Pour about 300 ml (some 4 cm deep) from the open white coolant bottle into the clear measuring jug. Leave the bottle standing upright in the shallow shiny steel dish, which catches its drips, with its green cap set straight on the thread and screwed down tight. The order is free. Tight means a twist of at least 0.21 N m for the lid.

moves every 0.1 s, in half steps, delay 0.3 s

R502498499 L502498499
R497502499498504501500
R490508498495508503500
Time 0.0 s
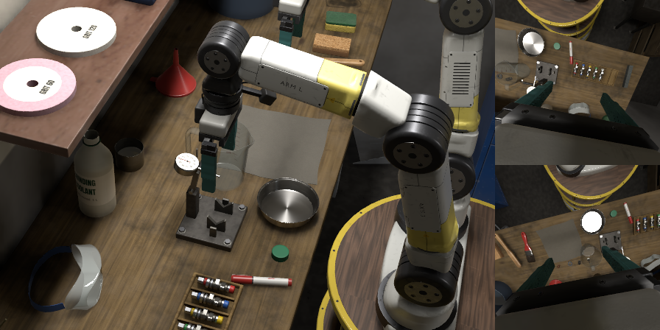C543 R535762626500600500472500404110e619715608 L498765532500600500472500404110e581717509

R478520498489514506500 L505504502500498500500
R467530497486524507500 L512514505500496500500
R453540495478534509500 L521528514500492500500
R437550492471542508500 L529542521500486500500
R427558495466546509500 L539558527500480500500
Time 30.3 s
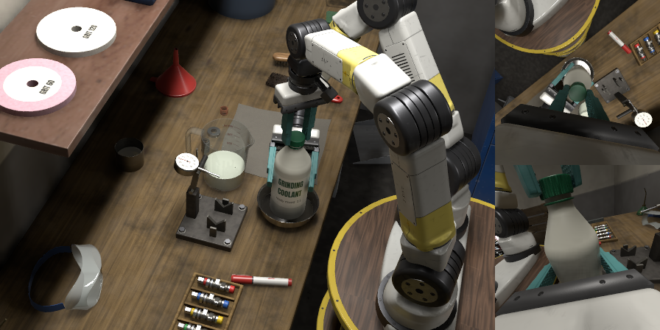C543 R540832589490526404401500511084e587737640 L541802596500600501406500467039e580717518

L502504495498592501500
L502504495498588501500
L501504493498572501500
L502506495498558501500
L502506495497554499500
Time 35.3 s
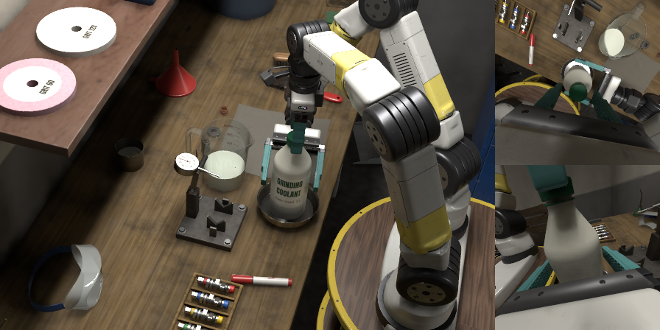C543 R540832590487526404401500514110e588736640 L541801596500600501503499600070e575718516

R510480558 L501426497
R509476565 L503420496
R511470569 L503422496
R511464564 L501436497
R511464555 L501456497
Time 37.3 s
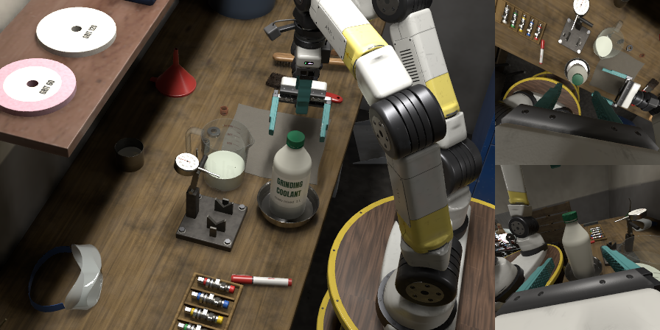C543 R544819619487526404401500514110e595735644 L541773596500600501503499600070e577717516

hold
hold
hold
hold
hold
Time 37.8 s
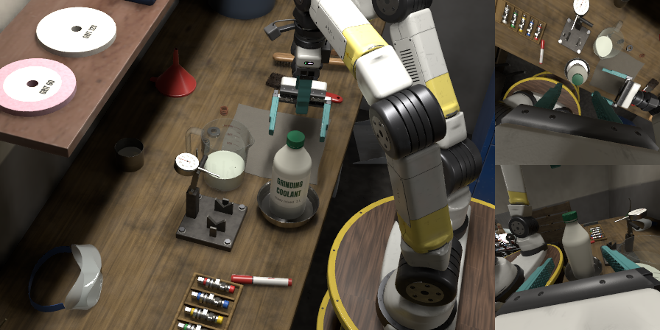C543 R544819619487526404401500514110e595735644 L541773596500600501503499600070e577717516

hold
hold
hold
hold
hold
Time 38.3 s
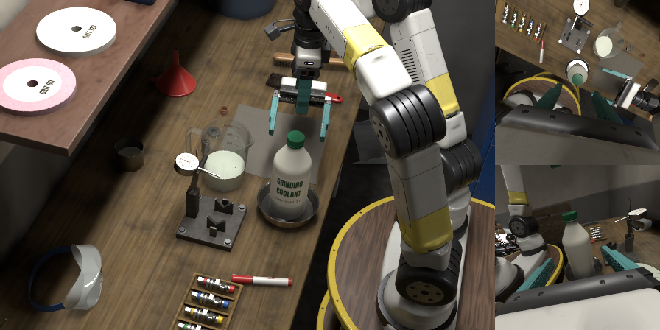C543 R544819619487526404401500514110e595735644 L541773596500600501503499600070e577717516

hold
hold
hold
hold
hold
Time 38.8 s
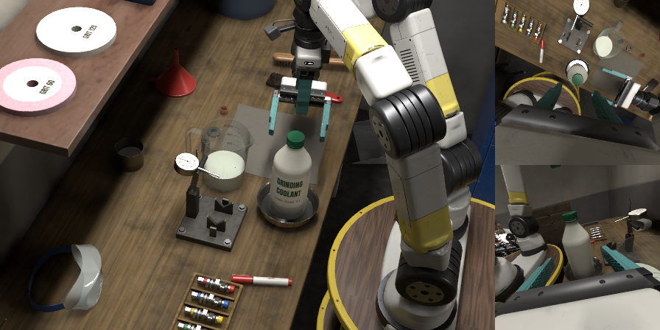C543 R544819619487526404401500514110e595735644 L541773596500600501503499600070e577717516

done
